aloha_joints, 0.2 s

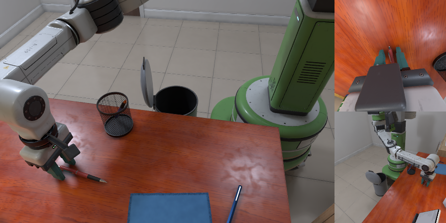R joints -47 80 -78 35 -106 88 -91, 578 623 762, 0 0 -100, -14 -99 0, 33. Torso joints 265. Camera 245 859 1278, 17 -66 -73, -98 -21 -4
[-0.819, 1.389, -1.358, 0.607, -1.851, 1.536, -1.592, 0.35, 0.265]

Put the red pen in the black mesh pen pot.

[-0.819, 1.388, -1.359, 0.608, -1.852, 1.536, -1.592, 0.00, 0.265]
